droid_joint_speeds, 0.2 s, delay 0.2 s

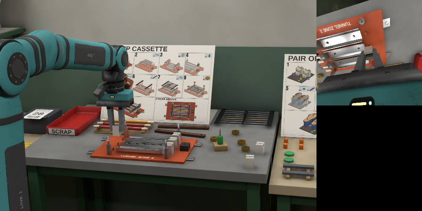R joints -12 -2 106 0 76 -6, 621 121 72, 0 0 -100, -31 95 0, 21. Camera -598 -880 598, 79 54 -28, 55 -83 -4

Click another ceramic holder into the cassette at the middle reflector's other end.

[0.00, 0.01, 0.06, 0.00, -0.07, 0.00, 1.00]
